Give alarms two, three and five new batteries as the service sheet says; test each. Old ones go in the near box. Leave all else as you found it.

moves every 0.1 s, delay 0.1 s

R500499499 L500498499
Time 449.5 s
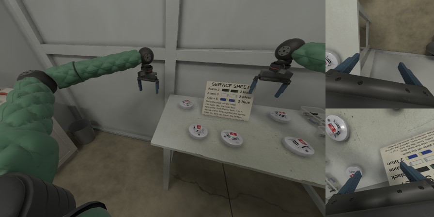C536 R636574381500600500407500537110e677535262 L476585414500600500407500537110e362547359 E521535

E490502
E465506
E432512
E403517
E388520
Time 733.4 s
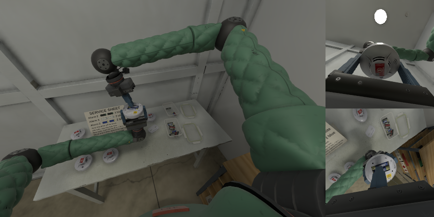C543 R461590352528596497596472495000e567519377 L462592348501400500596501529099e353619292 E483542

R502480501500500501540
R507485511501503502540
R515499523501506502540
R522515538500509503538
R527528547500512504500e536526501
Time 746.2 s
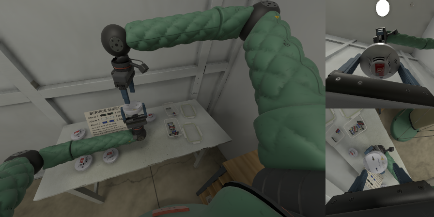C543 R462575349500600501494501400072e585509371 L460592356495401512595499530099e354621291 E483542

L487507547474498491500e506509498
L486514550471497489500e507513497
R501498498 L486520551469497489500e508513497
L488527548468498489500e508513497
L490532543468498490500e508512497
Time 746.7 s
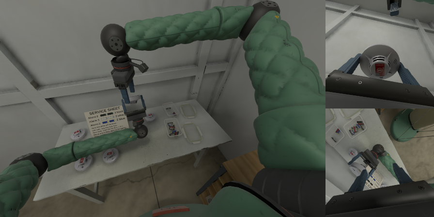C543 R462574348500600500494500400072e585508371 L453598382478420555593498536099e356626290 E483542

L492538538467498490500e509512498
L494542533467499490500e509511498
L497545526467499490500e510511499
L500547519467499490500e510510500
L504549512467500490500e511511500
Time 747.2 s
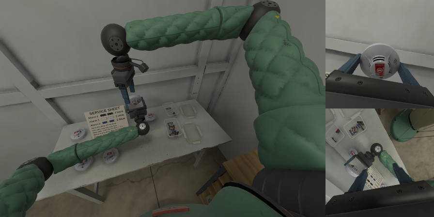C543 R462574348500600500494500400072e585508371 L449620402465469588592504538099e360632288 E483542

L506548505468501491500e510509501
L509550498468501491500e511509501
L511548492468501491500e511509501
L514545485468501490500e512509502
L517543478468502490500
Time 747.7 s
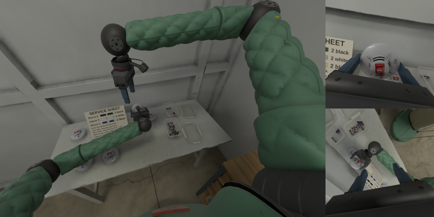C543 R462574348500600500494500400072e585508371 L452647404465530589594510533099e365637288 E483542

L519538472469502490500
L521534467469502490500
L524529462469503490500
L526525456468504489500
L526517453468503489500
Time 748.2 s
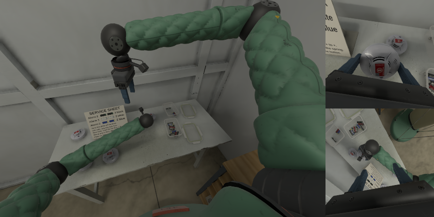C543 R462574348500600500494500400072e585508371 L463668388479580556597509523099e372643288 E483542

L527511452469503489500
L525508455473503490500e520516496
L521509462478503491500e512508499
R499499498 L514517474485502494500e501499503
L506525487492501497500e499500500
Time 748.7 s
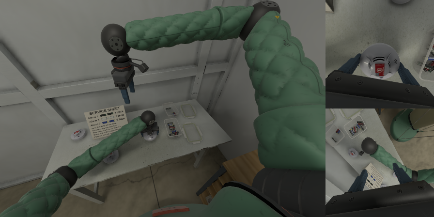C543 R462574349500600500494500400072e585509371 L477676365499600509599500514099e380650286 E483542

L501524494
L500519497
L499512499
L500509499
hold
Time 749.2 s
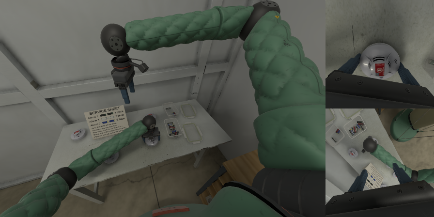C543 R462574348500600500494500400072e585508371 L478688361501600501599498513099e379651284 E483542

L500501499
hold
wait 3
R498498498
R497498498
hold
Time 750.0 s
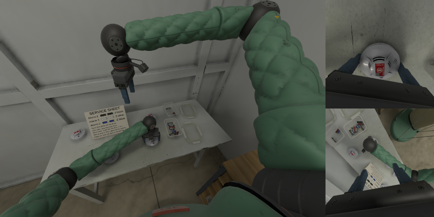C543 R462574349500600500494500400072e585509371 L478688362501600501599499513099e379651285 E483542

hold
hold
L500501499500500499511
hold
hold
hold
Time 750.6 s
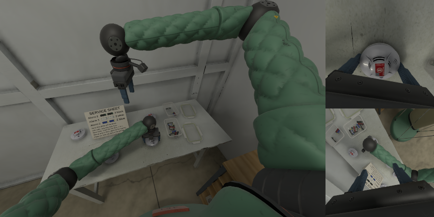C543 R462574349500600500494500400072e584508371 L478688362501600501599499514107e380651285 E483542

L499498499
L499496499
L500492499500497500500
L500486499500491500500
L500482499500487500500
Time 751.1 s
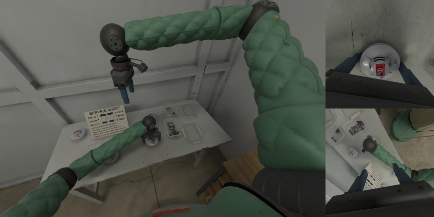C543 R462574348500600500494500400072e584508371 L478688361501600501599498515110e379651284 E483542

L499480499500484501500e505499505
L498479497499483501500e499492509
L497481493499485501500e491486510
L492486485500489500500e479481507
L486492473500494500500e467476501
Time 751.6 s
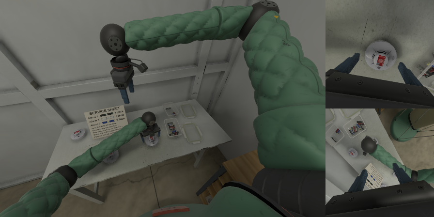C543 R462574348500600500494500400072e584508371 L478678360500600500591500542110e379649287 E483542

L483498468e465479493
L483503469e474490485
L488509477e485501484
L494514487
L499514496
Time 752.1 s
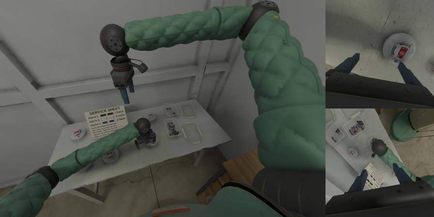C543 R462575348500600500494500400072e585509371 L471679347500600501588499547110e364642282 E483542

L500510499
L500505499
hold
L500497499
R500499499 L500490499
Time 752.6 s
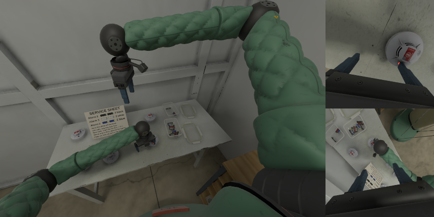C543 R462574349500600500494500400072e584509371 L470683346501600501588499547110e363643280 E483542

L500480499
L500471499
L500470499e493478518
L500475499e491475519
L500483499e495485512
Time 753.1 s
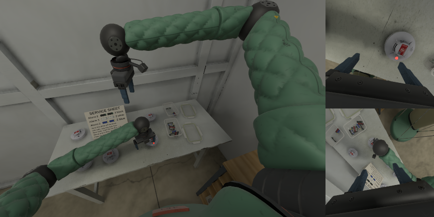C543 R462574348500600500494500400072e585509371 L470672346500600501588499547110e362638284 E483542

hold
L500497499
hold
hold
L500489499e496487509
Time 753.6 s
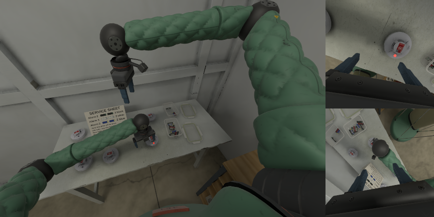C543 R462574348500600500494500400072e585508371 L470668346500600500588500547110e361634287 E483542

L501479498e492475516
L501470496e491470518
L502466491e491467519
L504463486e491465520
L505466482e491463519
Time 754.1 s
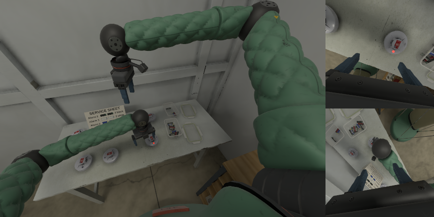C543 R462575348500600500494500400072e585509371 L471657344500600501588500547110e357622295 E483542

L506467479e493465517
L507469477e494464516
L507474478e497474512
L505479483e499487507
L503488490e500497502
